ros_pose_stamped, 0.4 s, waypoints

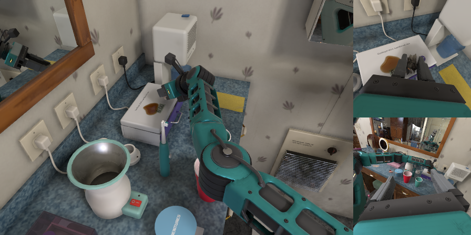R 302 -137 393, 36 92 -14, 89 -29 35, 94. L 774 226 136, 77 15 -62, 19 -98 0, 29. Camera 150 503 630, 66 -34 -67, -45 -89 0
right_pose: {position: {x: 0.3018, y: -0.1368, z: 0.3932}, orientation: {x: -0.536, y: -0.533, z: -0.598, w: 0.265}}
right_gripper: {position: 0.0940}
left_pose: {position: {x: 0.7737, y: 0.2262, z: 0.1363}, orientation: {x: -0.895, y: -0.087, z: -0.435, w: 0.042}}
left_gripper: {position: 0.0294}

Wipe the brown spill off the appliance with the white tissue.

right_pose: {position: {x: 0.3018, y: -0.1367, z: 0.3932}, orientation: {x: -0.536, y: -0.533, z: -0.598, w: 0.265}}
left_pose: {position: {x: 0.7923, y: 0.2608, z: 0.1067}, orientation: {x: -0.895, y: -0.087, z: -0.436, w: 0.043}}
left_gripper: {position: 0.0231}
